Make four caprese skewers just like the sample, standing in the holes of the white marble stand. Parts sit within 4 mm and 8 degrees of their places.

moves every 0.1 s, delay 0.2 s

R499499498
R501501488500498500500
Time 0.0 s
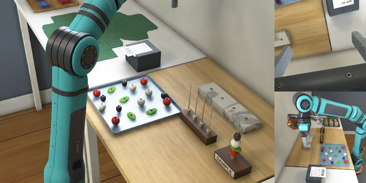C534 R527628590500600500456500590110

R505503472501494499500
R509506453501490498500
R511507438502485498500
R512510431502481497500
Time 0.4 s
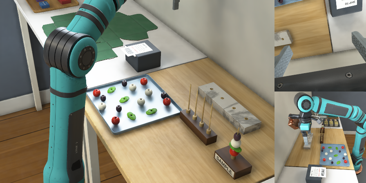C534 R528629583501600500451500587110

R512511428502478497500
R513511428502476497500
R513511428503474497500
R513511428503472497500
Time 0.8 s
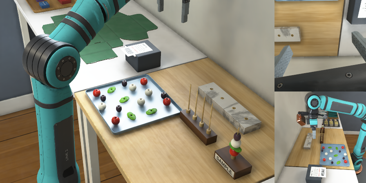C534 R532633560503600503432500574110

R513511427504471496500
R513511427504470497500
R513511428504469497500
R513511428504469498500
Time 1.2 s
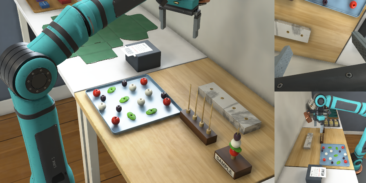C534 R536637536504599509412499548110

R513511429504469498500
R513511428504470499500
R513512428504470499500
R513512428504471500500
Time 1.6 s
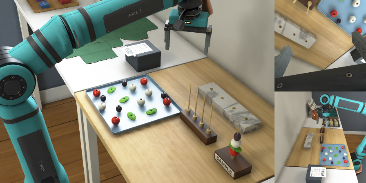C534 R540641513502599516401500514110

R513512428504472500500
R513512428503474500500
R513512428502476500500
R513512429502479501500
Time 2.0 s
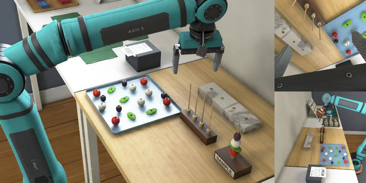C534 R544645489496598521402500481110

R513511431502482501500
R511510439501487501500
R509508450500492501500
R505505467
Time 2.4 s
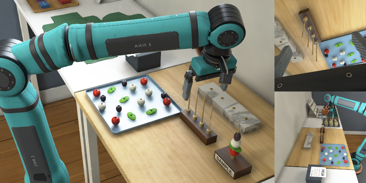C534 R548650466491597523408501460110

hold
R501500494
hold
hold
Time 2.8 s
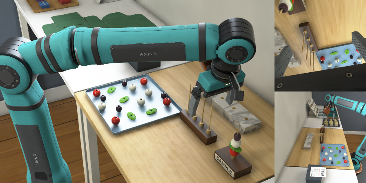C534 R549651458490597523410500457110

hold
hold
hold
R498498500
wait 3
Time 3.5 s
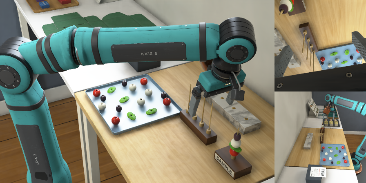C534 R550651458490597522410500457110

R499499503499500500460
R502501514497499498460
R506503527493499496460
R509506540489499494460
R511509547486499492460
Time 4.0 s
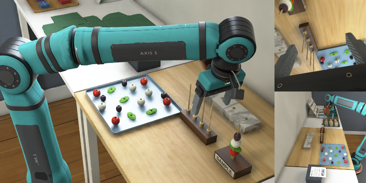C534 R550651460490597520410500457070

R511514549486499492479
R511520547488499493500
R509529538
R507537528497500498500
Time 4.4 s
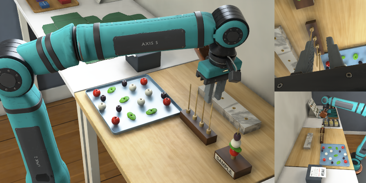C534 R554655475497600505410500456024

R503545515
R500548506
R499543501
R499534500
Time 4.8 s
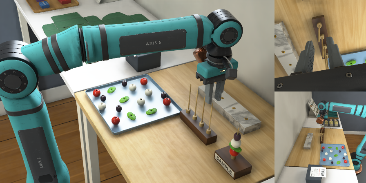C534 R557668484500600500410499456024

R499520500
R499510500
hold
hold
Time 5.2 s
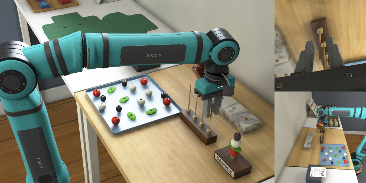C534 R557679484500600500410500456024

hold
R499499500500500500476
hold
hold
hold
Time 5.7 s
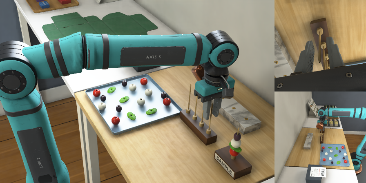C534 R557679484500600500410500456007

hold
hold
R499487499
R500476500
R507470504500500499500
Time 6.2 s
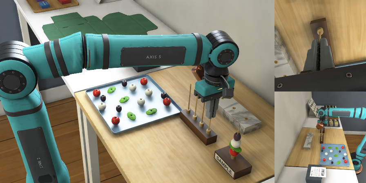C534 R557679484500600500410500456003

R516475509
R531484517
R543491524
R551497529
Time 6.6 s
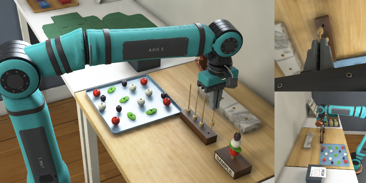C534 R561670486500600500410500456003

R553500531
R552501530
R548501528
R540500523
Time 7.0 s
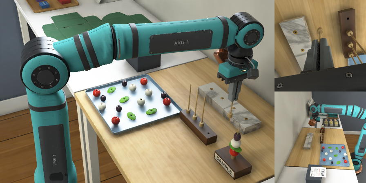C534 R579670496500600500410500456003

R530500517
R517499510
hold
hold
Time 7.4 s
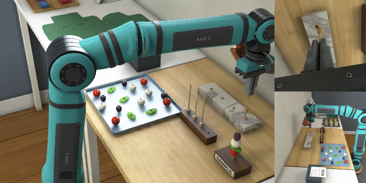C534 R591670502500600500410500456003

hold
R499502500
R499506500
R499508500
R499509500
